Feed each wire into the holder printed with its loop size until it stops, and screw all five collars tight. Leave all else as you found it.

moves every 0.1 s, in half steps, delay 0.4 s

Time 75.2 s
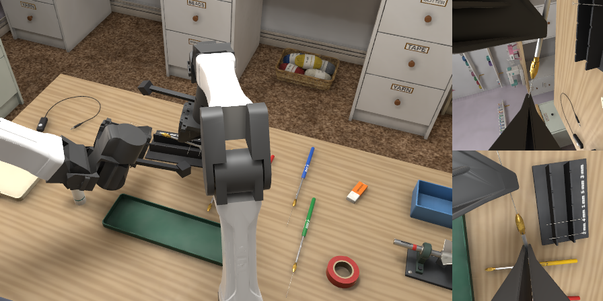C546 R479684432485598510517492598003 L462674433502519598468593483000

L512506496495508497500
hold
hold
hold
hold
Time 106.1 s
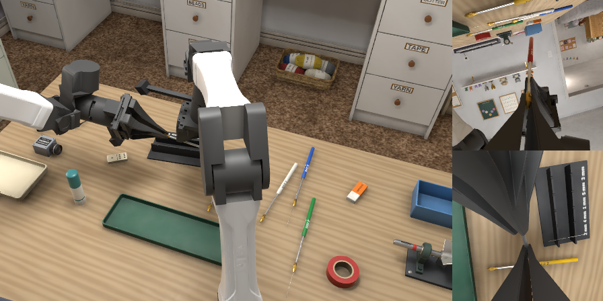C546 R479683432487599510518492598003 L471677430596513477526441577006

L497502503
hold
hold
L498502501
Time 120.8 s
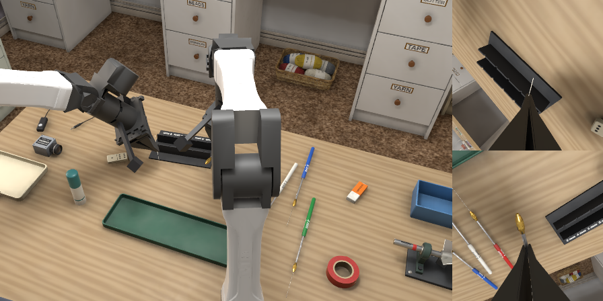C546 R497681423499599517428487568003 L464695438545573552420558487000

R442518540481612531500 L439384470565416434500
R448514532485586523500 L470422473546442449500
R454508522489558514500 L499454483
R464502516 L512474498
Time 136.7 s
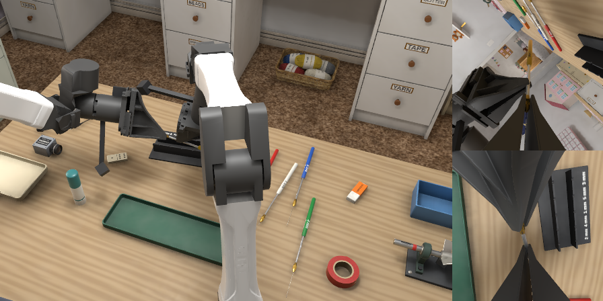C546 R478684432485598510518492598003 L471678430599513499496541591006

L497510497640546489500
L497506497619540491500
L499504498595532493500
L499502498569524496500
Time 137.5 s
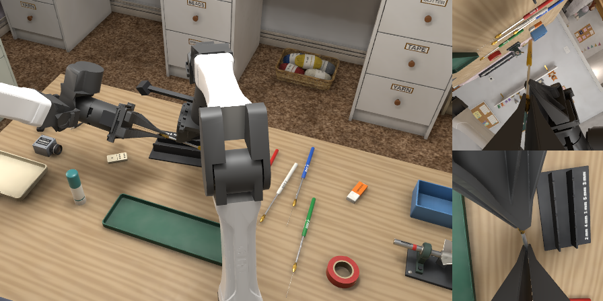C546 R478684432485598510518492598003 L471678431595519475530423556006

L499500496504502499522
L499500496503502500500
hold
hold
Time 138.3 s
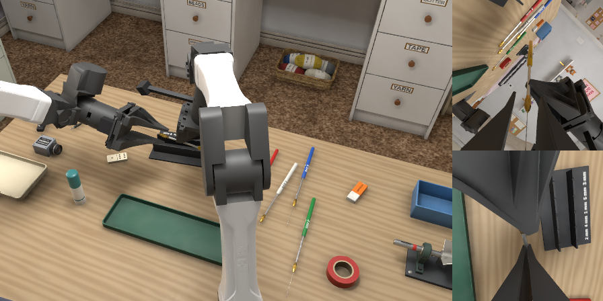C546 R479684432485598510518492598003 L471678431594522473532415542028

R563520495506482498500 L401512511450484530500
R571524486508458491500 L412516544419464543500
R565526478511432486500 L438522566392446554500
R553528473514406479500 L461528578370430562500
R543528473514386473500 L473540574355416569500
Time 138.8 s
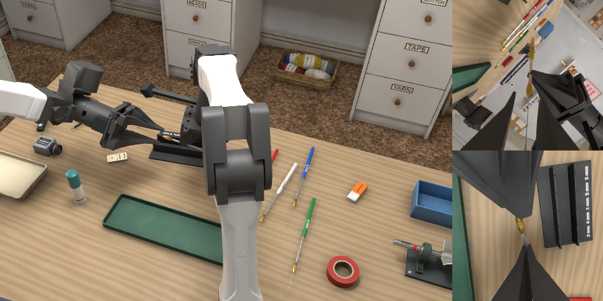C546 R483686431485598509518493598003 L464677432593524474534418545028

R537530475514372470500 L472548561348406570500
R537532483513362466500 L472548548345398569500
R542534492512356464500 L472546538345390567500
R544538503514360463500 L474542531348384564500
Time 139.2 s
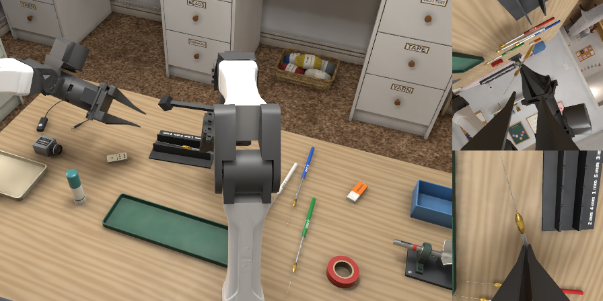C546 R492690428488599509493490599003 L457676444593533482533448579028

R542546523515372465500 L473536524353378560500
R536558528514394470500 L474534519361374557512
R525580518509426480500 L475532517371376551500
R517588505503454487500 L482528520392388544500
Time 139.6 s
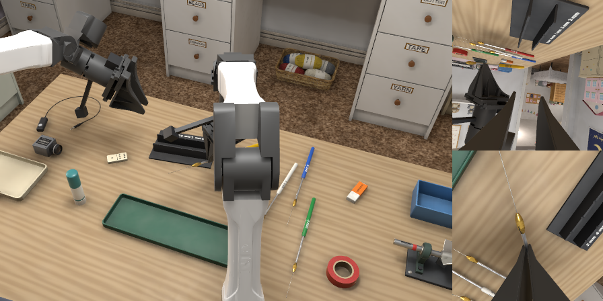C546 R496694426496599510437490577002 L457679456587550495499512599028

R513580497499474493500 L489524522420414532500
R508558501 L493520516446442523500
R506536508503492497500 L492518506467466514500
R505520509503496497500 L492516496
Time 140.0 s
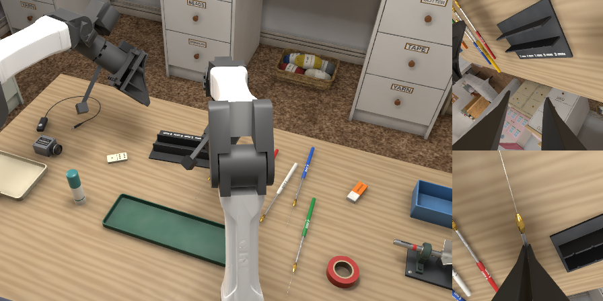C546 R500703426503599513408497539002 L456681464575566505447556563040

hold
hold
R501508502
L493510495
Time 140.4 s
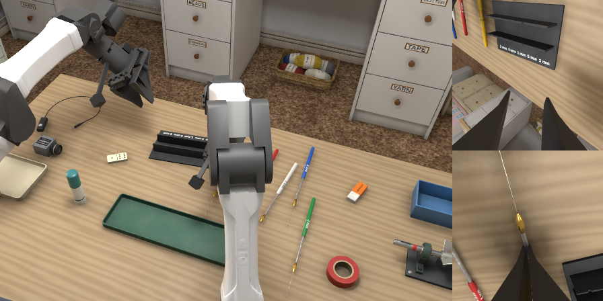C546 R501711425504599512406500533003 L457682469568573510429562533040

hold
hold
hold
R503506500500498500517
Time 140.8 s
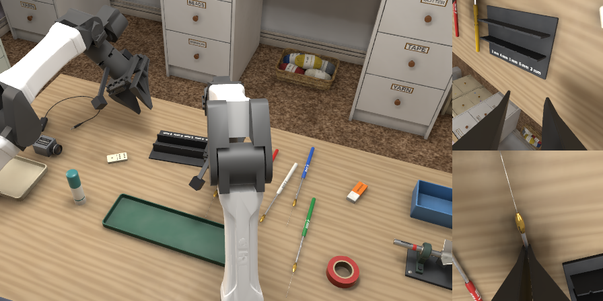C546 R501712426504599512406500533003 L456682468567574509428563529040

hold
hold
hold
R500498497499498498500
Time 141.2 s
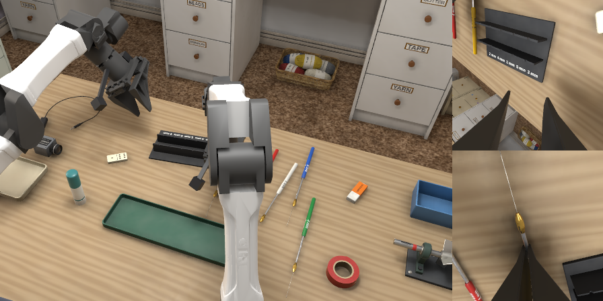C546 R501712426504599512406500533004 L456683467566575507427562528040

R500488484493498498500
R502466480495498497500
R506436488505500493500
R504408492520500489500
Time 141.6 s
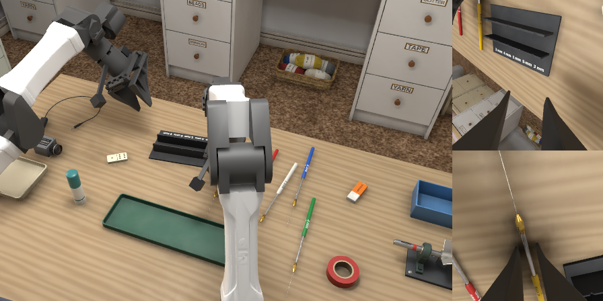C546 R501712425504599512406500533020 L456683467566575507427562528040

R497388493537500485500
R492384481547502482500
R491388464550502482500
R494402461547502485500
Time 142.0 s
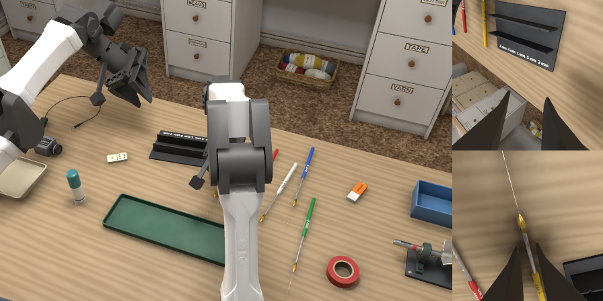C546 R501708424505599513405500532020 L456683467566575507427562527040

R497428464540504488500
R500456474526504491500
R501478489516504495500
R503490500510504497500
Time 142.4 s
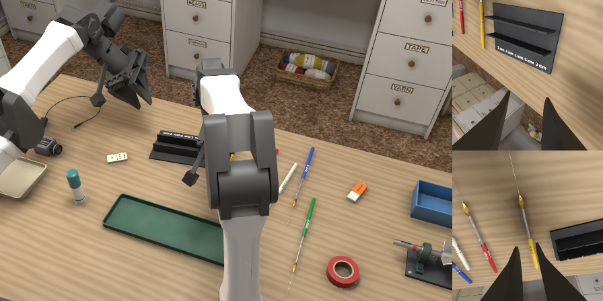C546 R499690420510594533405500530020 L456684467565575506426562527040

hold
hold
R501496504
hold
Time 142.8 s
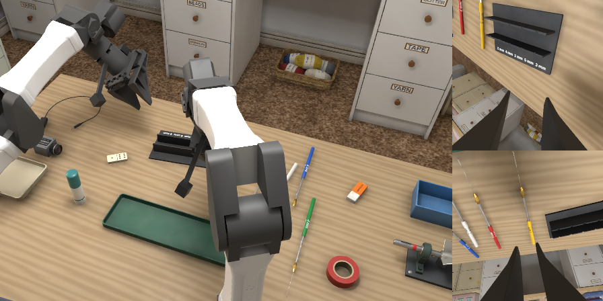C546 R498683414514588545405500530020 L455684467565575506426562527040

hold
hold
hold
hold
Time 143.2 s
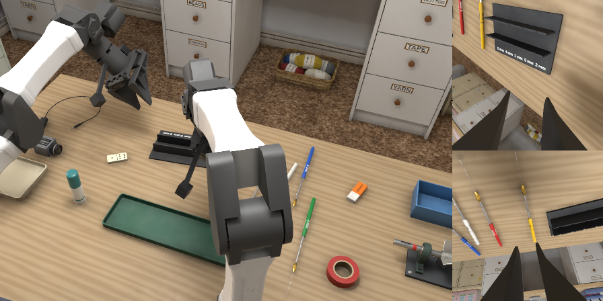C546 R499683415514588546405500530020 L455684467565575506426562527040

hold
hold
hold
hold
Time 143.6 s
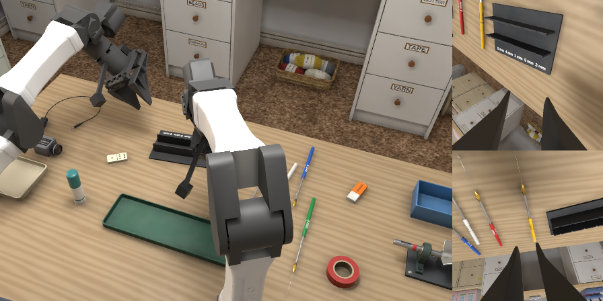C546 R499683415514588546405500530020 L455684467565575506426562527040

hold
hold
hold
hold
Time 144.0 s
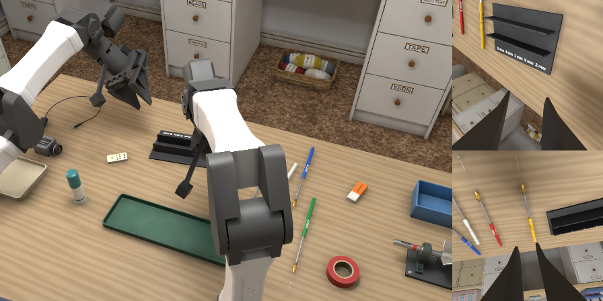C546 R499683415514588546405500530020 L455684467565575506426562527040

done
